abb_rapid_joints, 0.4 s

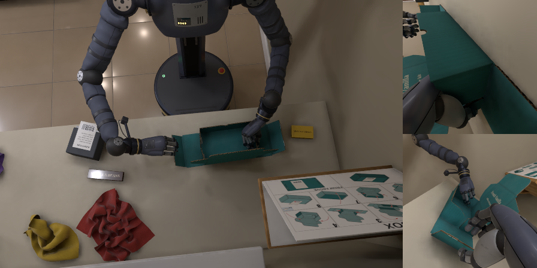R joints 41 37 -38 79 110 -74 -74, 537 -134 89, 1 44 -90, -1 90 44, 32, tips 15 23 124, 21 70 125, 4 71 125, -13 71 122, -28 73 110. L joints 6 31 -14 107 47 -48 -90, 568 221 28, 80 16 -57, -11 99 13, 0, tips 14 -38 124, 24 -51 126, 7 -51 124, -10 -43 56, -22 -42 51. Torso joints 708. Base. Camera 801 -30 1279, -24 2 -97, 10 100 0
T_ROB_R: MoveAbsJ [41.2,37.0,-38.5,79.0,109.9,-73.7,-74.2], vmax, fine, tool0;
T_ROB_R: g_MoveTo 32.1;
T_ROB_R: Set_thumb [14.8,23.4,124.1];
T_ROB_R: Set_index [20.9,70.3,125.4];
T_ROB_R: Set_middle [4.1,70.7,125.0];
T_ROB_R: Set_ring [-12.6,71.2,121.8];
T_ROB_R: Set_little [-27.7,73.0,109.6];
T_ROB_L: MoveAbsJ [6.3,31.1,-13.7,107.2,46.7,-47.6,-89.7], vmax, fine, tool0;
T_ROB_L: g_MoveTo 0.0;
T_ROB_L: Set_thumb [13.5,-38.4,123.6];
T_ROB_L: Set_index [23.5,-51.0,125.5];
T_ROB_L: Set_middle [7.3,-50.9,124.0];
T_ROB_L: Set_ring [-10.1,-43.1,56.0];
T_ROB_L: Set_little [-21.9,-41.6,50.8];
Set_torso [708.0];
Set_base [0.0,0.0,0.0];

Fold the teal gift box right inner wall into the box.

T_ROB_R: MoveAbsJ [41.2,35.7,-39.0,77.2,109.2,-73.3,-74.7], vmax, fine, tool0;
T_ROB_R: g_MoveTo 23.4;
T_ROB_R: Set_thumb [14.8,28.4,124.1];
T_ROB_R: Set_index [20.9,65.3,125.4];
T_ROB_R: Set_middle [4.1,66.7,125.0];
T_ROB_R: Set_ring [-12.6,66.2,121.8];
T_ROB_R: Set_little [-27.7,69.0,109.6];
T_ROB_L: MoveAbsJ [5.9,31.0,-14.1,105.7,47.0,-46.0,-91.2], vmax, fine, tool0;
T_ROB_L: g_MoveTo 0.2;
T_ROB_L: Set_thumb [19.1,-70.4,107.6];
T_ROB_L: Set_index [19.2,-35.0,118.1];
T_ROB_L: Set_middle [4.7,-38.0,116.8];
T_ROB_L: Set_ring [-10.6,-42.8,55.4];
T_ROB_L: Set_little [-21.5,-41.5,50.8];
